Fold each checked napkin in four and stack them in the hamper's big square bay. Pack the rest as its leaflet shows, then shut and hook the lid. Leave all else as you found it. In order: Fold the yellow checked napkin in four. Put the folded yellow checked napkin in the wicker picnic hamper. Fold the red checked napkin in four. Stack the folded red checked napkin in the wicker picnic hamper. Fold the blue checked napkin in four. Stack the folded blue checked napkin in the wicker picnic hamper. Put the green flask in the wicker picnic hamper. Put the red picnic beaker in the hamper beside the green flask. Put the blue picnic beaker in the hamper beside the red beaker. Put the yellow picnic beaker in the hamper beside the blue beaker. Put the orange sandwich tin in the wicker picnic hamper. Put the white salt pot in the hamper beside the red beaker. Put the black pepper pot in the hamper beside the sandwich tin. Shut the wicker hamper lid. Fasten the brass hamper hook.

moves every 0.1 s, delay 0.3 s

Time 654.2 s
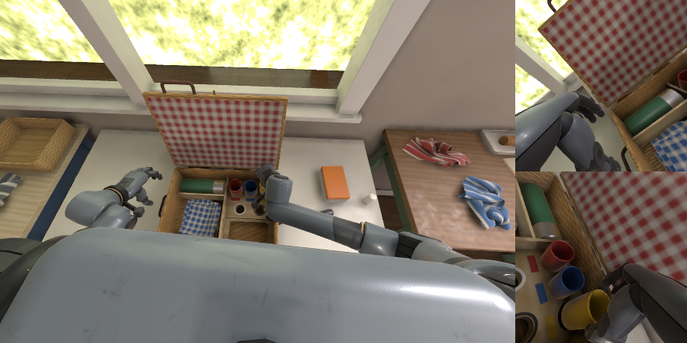C563 R509679330518598509456500590033t517511624i526577625m506545564r486543557e586612257 L409656314501599510495510401075t517499623i528408625m506407624r483407621e399584200 E506563

R500505501
R499505500
R499505500
R500505500
R501505500
R501505500
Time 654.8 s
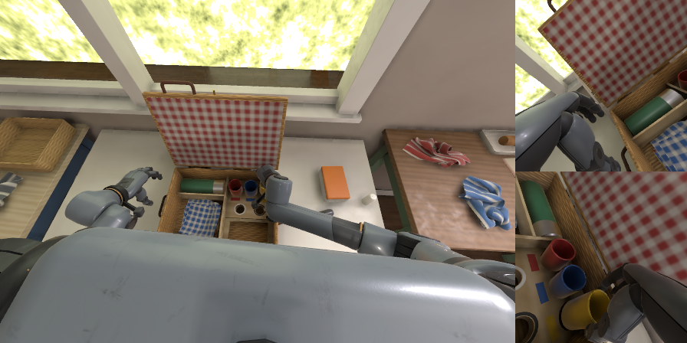C563 R509680330518598509456500590033t517511624i526577625m506545564r486543557e585612257 L409656314501599510495510401075t517499623i528408625m506407624r483407621e399584200 E506563

R500505500
R500505500
R500506499
R500506499
R500506500
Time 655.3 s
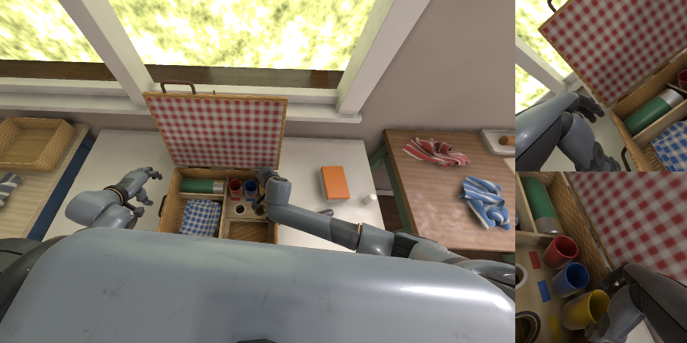C563 R509683330518598509456500590033t517511624i526577625m506545564r486543557e584613257 L409656314501599510495510401075t517499623i528408625m506407624r483407621e399584200 E506563

R500506500
R500506500
R500505500
R500503499
hold
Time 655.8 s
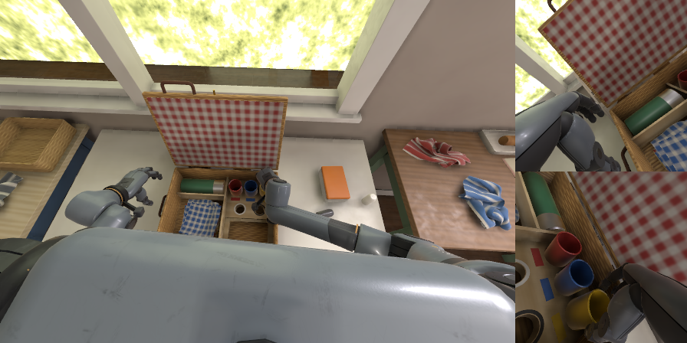C563 R509687330518598509456500590033t517511624i526577625m506545564r486543557e583614257 L409656314501599510495510401075t517499623i528408625m506407624r483407621e399584200 E506563

hold
hold
Rt501506499i500494499
Rt501500500i500499500
Rt500499500i500501500
Rt500499500i500502500
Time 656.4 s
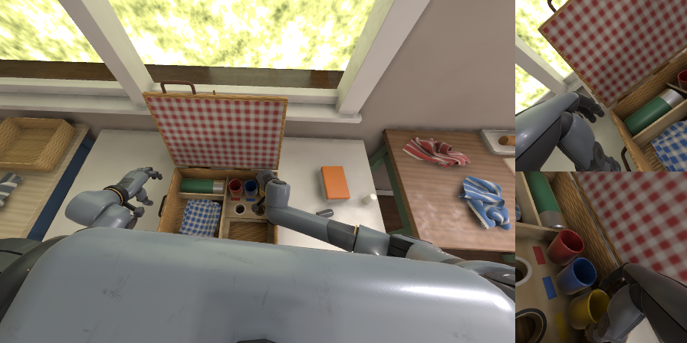C563 R509688330518598509456500590033t517511624i526577625m506545564r486543557e583614256 L409656314501599510495510401075t517499623i528408625m506407624r483407621e399584200 E506563

Rt500499500i500502500
Rt500499500
R500498500
R500494500
R500489500t500501500i500502500m500499503r500499503
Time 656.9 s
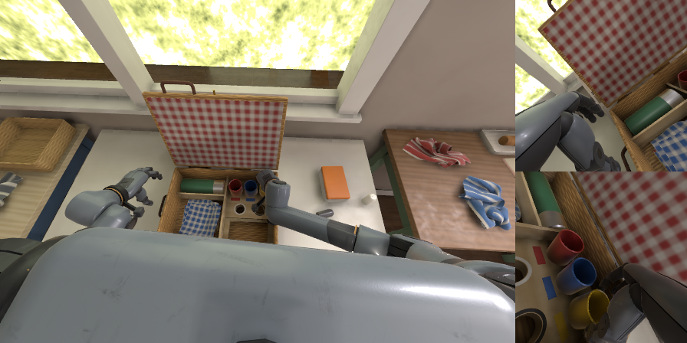C563 R509688330518598509456500590037t517509623i526579625m506545564r486543557e583614256 L409656314501599510495510401075t517499623i528408625m506407624r483407621e399584200 E506563

R500484500t500502500m500500506r500498506e507496504
R500481500t500501500i500503500m500500506r500498506
R499481499m500500506r500499505
R499479498m500499505r500500504
R499476497m500499504r500500503
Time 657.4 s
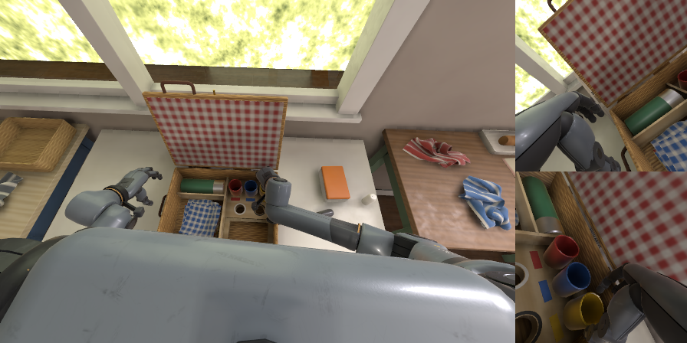C563 R509682330518598509456500590037t517509624i527581625m506544568r487541561e584613257 L409656314501599510495510401075t517499623i528408625m506407624r483407621e399584200 E506563

R501475493500498500500t500495500i501506500
R505474488500494500500t500489500i501511500
R511472480500491500500t500488500i501512500
R517471473500490500500i501507500e534481489
R515477476499492500500
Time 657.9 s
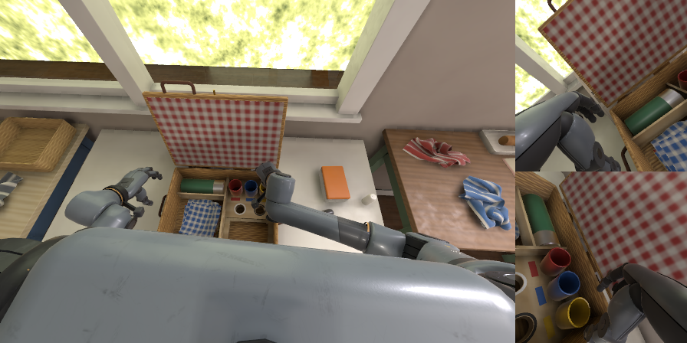C563 R509670327518598509454500589041t517507624i527586625m506544574r487540566e589611257 L409656314501599510495510401075t517499623i528408625m506407624r483407621e400584200 E506563

R508489488
hold
hold
hold
hold
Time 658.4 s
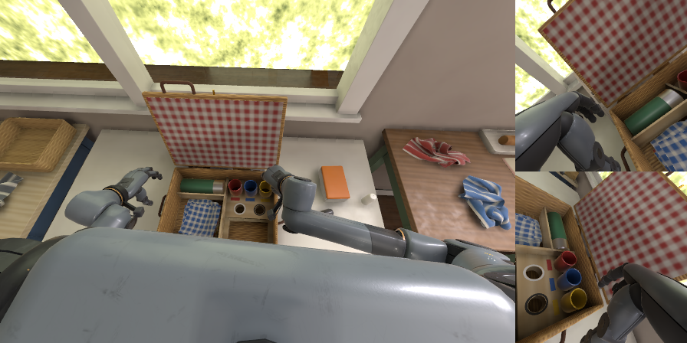C563 R515659318516598511443500582056t517497623i528595625m506544574r487540566e601604253 L409656314501599511495511401075t517499623i528408625m506407624r483407621e399584200 E506563

hold
Rt500496500i501506498m500501505r500500501
Rt500485496i502518493m500513524r500502515
R499500500t500474489i503526487m500547539r499526542
Rt500473485i503524486m500577528r495562545
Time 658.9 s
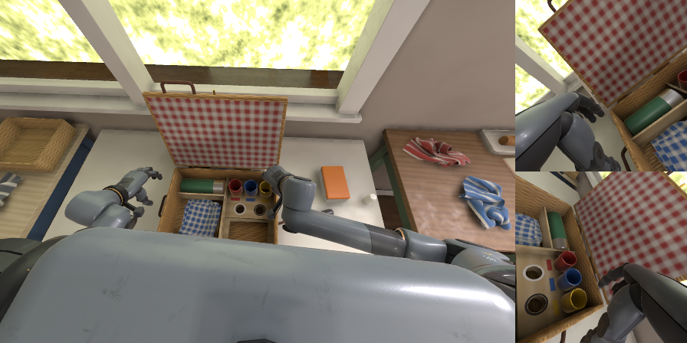C563 R515659318516598511444500583057t517496624i528596625m506544575r487540566e601604253 L409656314501599510495510401075t517499623i528408625m506407624r483407621e399584200 E506563

Ri502517489m500574507r493586519
Ri501510493r494566496
Rt500496496
Ri500502498r499510494
hold
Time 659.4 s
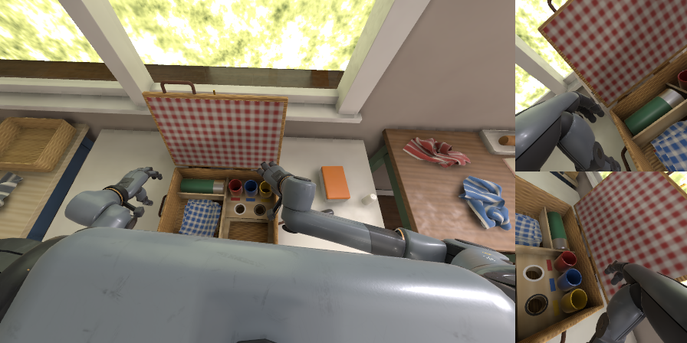C563 R515659318516598511444500583096t516466609i531627609m506622612r481612613e601604252 L409656314501599510495510401075t517499623i528408625m506407624r483407621e399584200 E506563

R503500501500499500500t500502501i500496503m500497503r500498502
R516501504499494500500t500501501i500498502m500499501r500497503
R531501506497489500500t500504502i500496502m500498500
R538501508496486501500t500500499i500499500m500499500
R538502509496486501500t500502501i500498501m500498501
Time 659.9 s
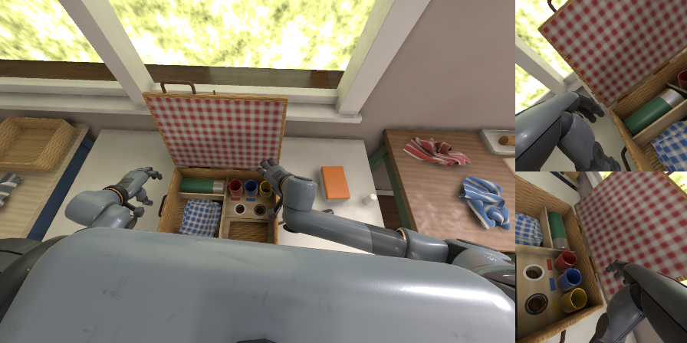C563 R516659318516598511442500581096t516464607i532628608m506630609r480629605e602603252 L409656314501599510495510401075t517499623i528408625m506407624r483407621e400584200 E506563

R536502510496486501500i500500501m500499502
R535503510496486500500t500502502i500501500m500501500
R535503510496486500500t501500500i500501500m500500501
R535504510496486501500t500499500
R536505511496487501500t500499499
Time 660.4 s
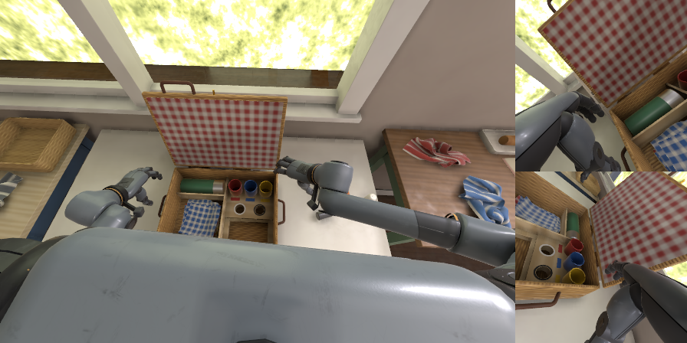C563 R535660322513599508423505563096t517467609i531626610m506628610r480627607e616585254 L409656314501599510495510401075t517499623i528408625m506407624r483407621e399584200 E506563

R536505511496487500500t500502502i500497503m500497502r500497502e503461524
R536507512496486500500t500505505i499494504m500494504r501495504e499465526
R537508514497487500500i499494504m500495504e497478519
R536511515497487500500i500498501m500501500r500496503e495499512
R536514515497486501500t500503502i500498501m500501499
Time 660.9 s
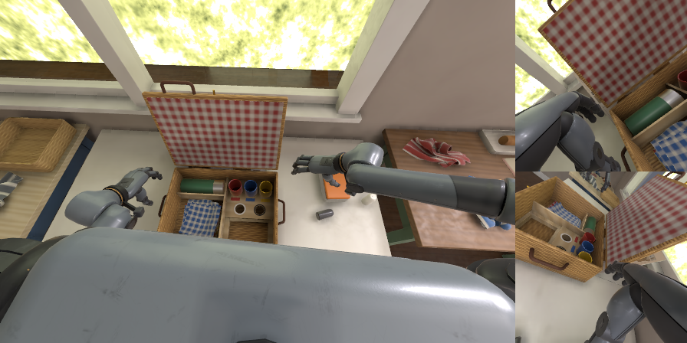C563 R555663328511599505409508540096t517468610i531625611m506626612r480626608e622564264 L409656314501599510495510401075t517499623i528408625m506407624r483407621e399584200 E506563

R534517513496485501500t500501501i500499501m500498501
R532519512497485501500t500500499i500499500m500497501
R527521510497486501500t499503501i500498501m500497501
R523524507497487500500t500501501i500498502m500498503r500498502
R518528503499492500500t500500501i500501500m500501500
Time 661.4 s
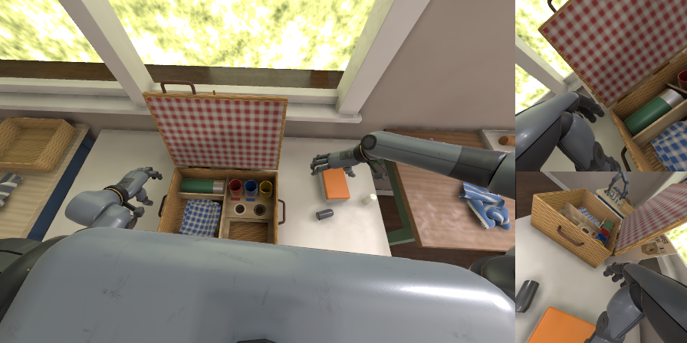C563 R575671336509600502401509514096t517473615i531620614m506623614r481621612e619564271 L409656314501599510495511401075t517499623i528408625m506407624r483407621e399584200 E506563

R513530500t500502501i500499500m500499500
R507519499500500499500t500499500i500501500m500499500
Rt499500500i500498501m500498501
Rt500499499i500500501m500500501
Rt500501500i500499500m500501500
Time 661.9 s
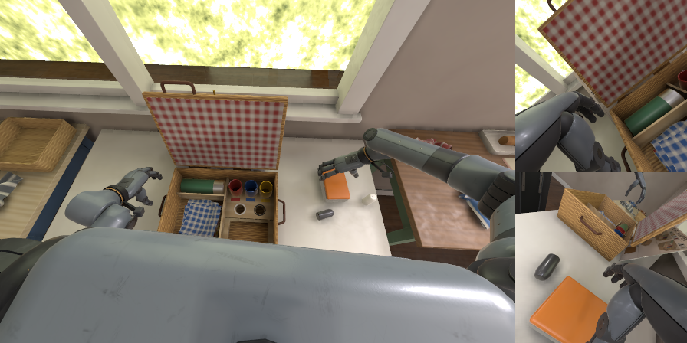C563 R585685338507600500400507499096t517475616i531619615m506621615r481619614e611577276 L409656314501599510495510401075t517499623i528408625m506407624r483407621e399584200 E506563

R500501500t500499499i500499501m500499501r500498501
R501505498500500501500t500501500m500499500
R502510496500499503500t500504502i500497502m500498501e495506502
R503512496500499503500t500501500i500499500m500501500
R502513498500500503500t500504502i500498501m500499501r500497502
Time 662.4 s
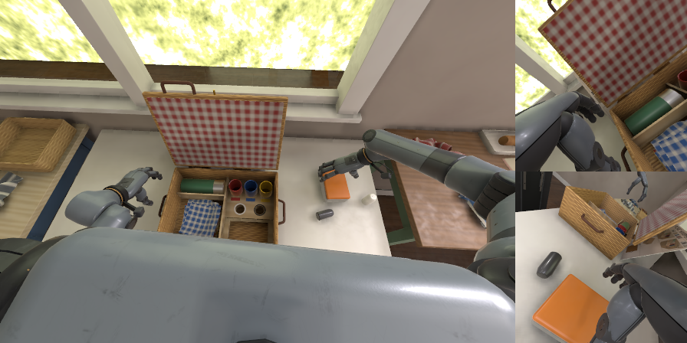C563 R585686338508600500400508499096t517475616i530618616m506620616r481618614e611578277 L409656314501599510495510401075t517499623i528408625m506407624r483407621e400584200 E506563

R501513498t500500499i500499501m500499501r500498501
R500513499t500502500i500497502m500495503r500497502
R500514500t500499500i500501500m500500501
R500514500t500505502i500498501m500498501r500499501
R500508500t500501500i500501500
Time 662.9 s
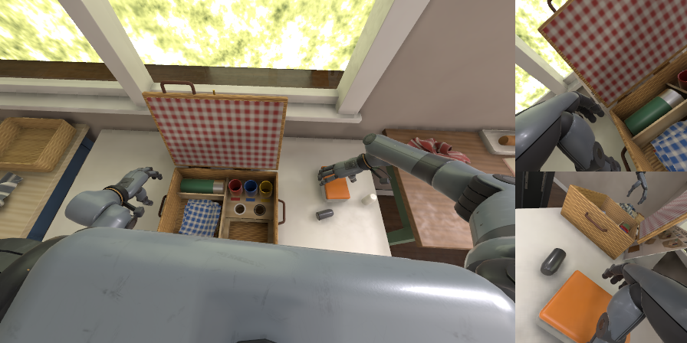C563 R586693337503600500400503498096t517479617i530616618m506619618r481615616e607583277 L409656314501599510495510401075t517499623i528408625m506407624r483407621e399584200 E506563

Rt500504501i500498501m500498501
Rt500498500
Rt500500501
Rt500499500i500499501m500498501r500498501
Rt500506503i500496502m500495503r501495503
Ri500496503
Rt500505503i499495503m500496503r500495503
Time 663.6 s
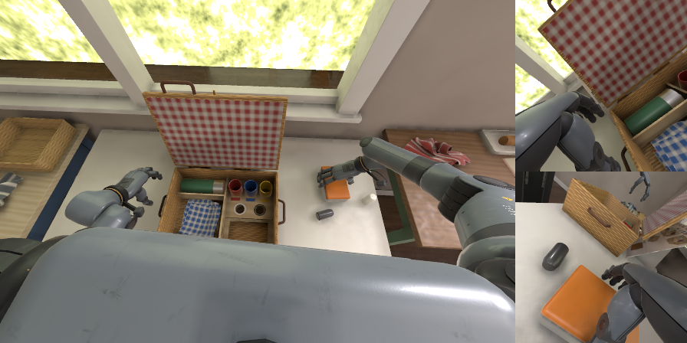C563 R586698337503600500400503498096t517480618i530614619m506615620r481614617e602587279 L409656314501599510495510401075t517499623i528408625m506407624r483407621e399584200 E506563

R500500500t500505502i499495503m500495503r500495502
Rt500501500i499494503m500495502r500495501
Ri499495502m500494501r500495500
Ri500499500m500495500r500495500
Rm500495500r500495500
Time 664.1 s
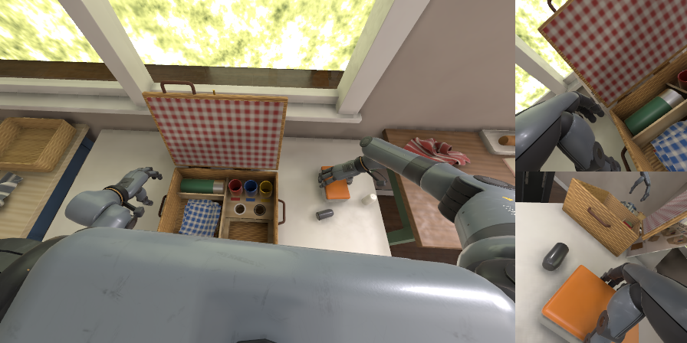C563 R586698337503600500400503498096t517485621i529608623m506609624r482608621e602587279 L409656314501599510495510401075t517499623i528408625m506407624r483407621e399584200 E506563

Rt500500501m500495500r500495500
Rm500495500r500495500
Rm500495500r500499500
Ri500502499m500495500
Rt500511504i500497501m500499500r500498500
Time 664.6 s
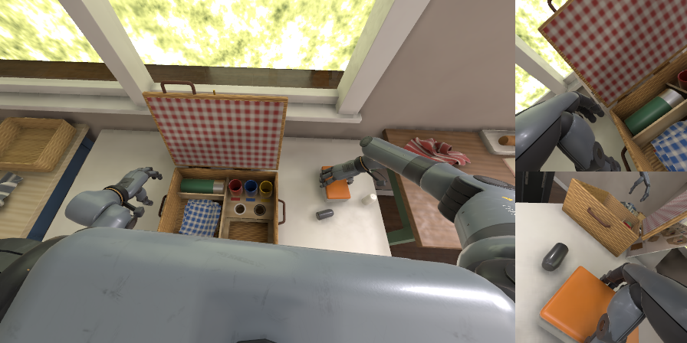C563 R586697337503600500400503498096t517483620i529606623m506601625r483600621e603587279 L409656314501599510495510401075t517499623i528408625m506407624r483407621e399584200 E506563

Rt500521506i499492502m500497500
R500501500t501529506i499487503m500494500r500496501
Rt501530506i499487503m500493500r500495501
Ri499487503
hold
Ri499488503
hold
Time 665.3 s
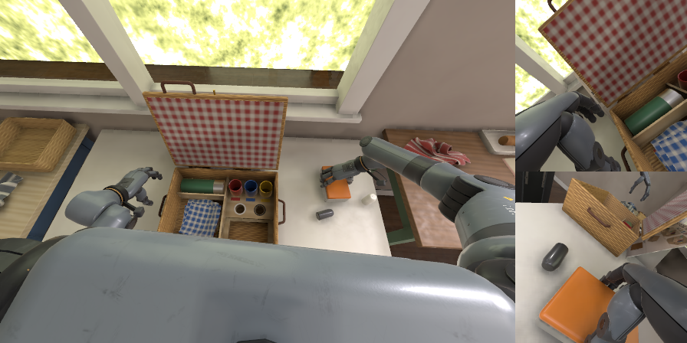C563 R586697337503600500400503498096t516484621i529603624m506598624r483598621e603587279 L409656314501599510495510401075t517499623i528408625m506407624r483407621e400584200 E506563

hold
R500500500
R500499500
R500497500
R499494499
R499491500t503529506m500493500
R500489500
R500487500
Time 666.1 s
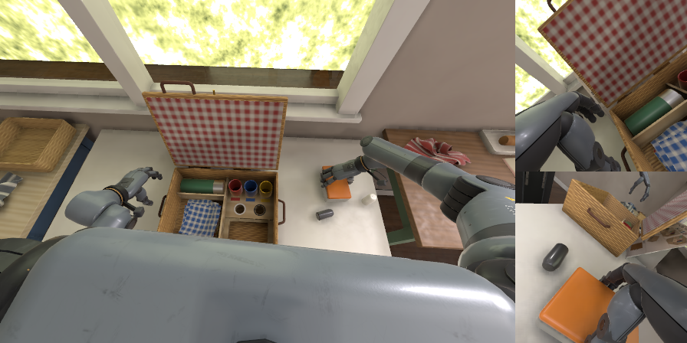C563 R586697336503600500400503498096t516484621i529602625m506598624r483598621e603586279 L409656314501599510495510401075t517499623i528408625m506407624r483407621e399584200 E506563

R499486500
R500491501
R500496500
hold
hold
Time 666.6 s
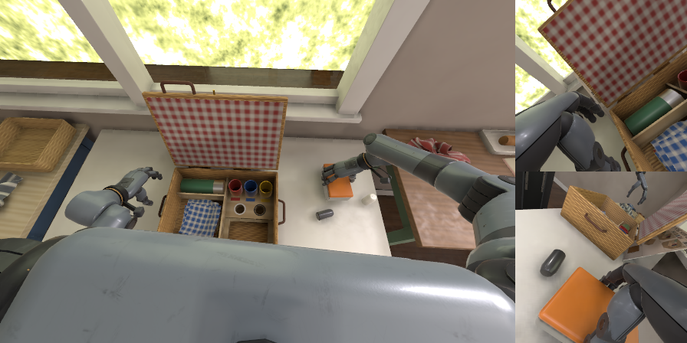C563 R586691337503600500400503498096t517484621i529602625m506598624r483598621e608582277 L409656314501599510495510401075t517499623i528408625m506407624r483407621e399584200 E506563

R499488499e508490498
R497477498t501528506i500490503e514481496
R496474497e515480494
R494476495e514482492
R493478495e512484493
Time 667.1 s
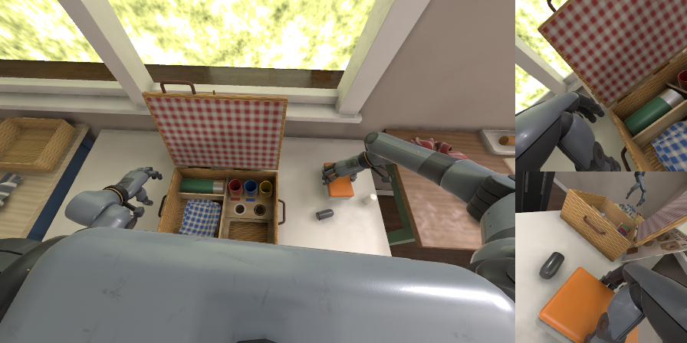C563 R586687336503600500400503498096t517484621i529602625m506598625r483598621e609580276 L409656314501599510495510401075t517499623i528408625m506407624r483407621e399584200 E506563

R492479495500501500500t499525505i500490502m500490500e510486494
R491482494500506500500e511484490 L500500500
R489483494500511501500e511483490
R487484492500513501500
R485484491500514500500
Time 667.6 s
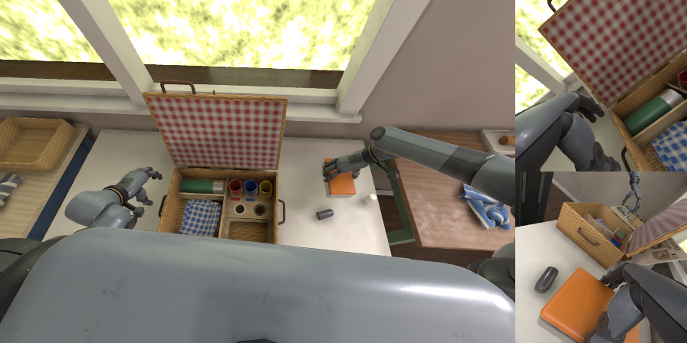C563 R582675334504600500400504500096t517486621i529601625m506599624r483599621e617570272 L409656314501599510495510401075t517499623i528408625m506407624r483407621e399584200 E506563

R482484489500514500500
R480485488500513500500i500492502m500490501r500494501
R479486488500513500500
R478487488500514500500
R478488487500514500500t499524505i500491502r500494501
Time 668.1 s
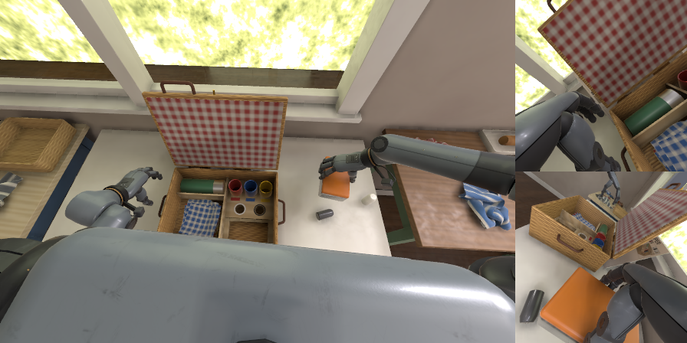C563 R574667329503600499403503525096t517486621i528600625m506599624r483599621e622561266 L409656314501599510495510401075t517499623i528408625m506407624r483407621e399584200 E506563

R477489486500514500500i500491502r500494501
R476491486500514501500i500491502r500494501
R475492485500514501500i501492502r500494501
R477494486500514500500i501492502
R478496488501513500500i501492502
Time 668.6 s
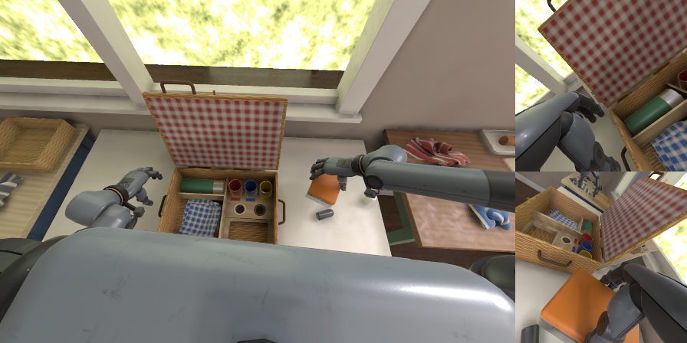C563 R561661322503600498413504549096t516486621i529601625m506599625r483599621e625554261 L409656314501599510495510401075t517499623i528408625m506407624r483407621e399584200 E506563

R478497488500513500500i501491502r500494501
R478498488499514500500i501491502r500494501
R478499488499513500500i501491502r500494501
R479499487500513499500i501492502
R479498486500513499500i501492502
